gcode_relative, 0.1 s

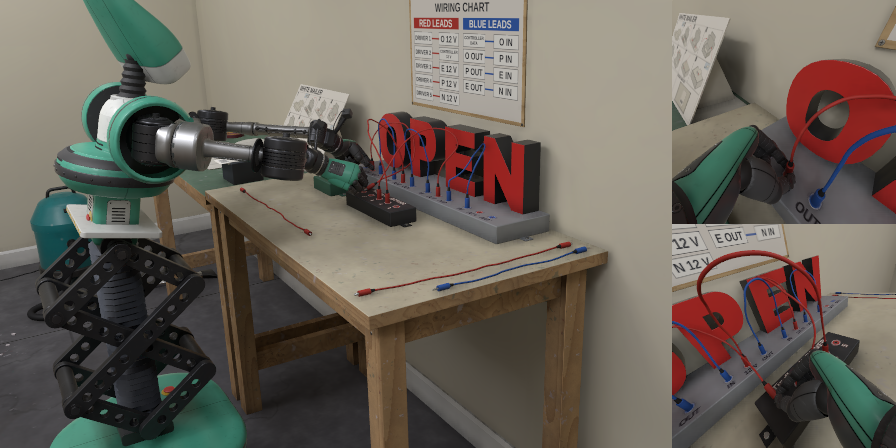R 646 -109 66, 67 39 -64, 49 -87 -2, 0, tips 15 42 124, 17 53 126, 6 44 68, -10 41 61, -21 40 55. L 780 77 61, 60 -36 -72, -53 -85 -1, 1, tips 16 -36 124, 16 -57 125, 6 -45 63, -11 -43 56, -22 -42 51. Base. Camera -259 -1800 578, 41 86 -31, 89 -45 -6

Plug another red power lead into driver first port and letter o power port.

T2 G91 G1 X0.2 Y0.3 Z1.0 A0.0 B0.0 C0.0 S0.0
T2 M100 (thumb) 0.0 1.5 0.8
T2 M100 (index) -0.5 -1.7 0.6
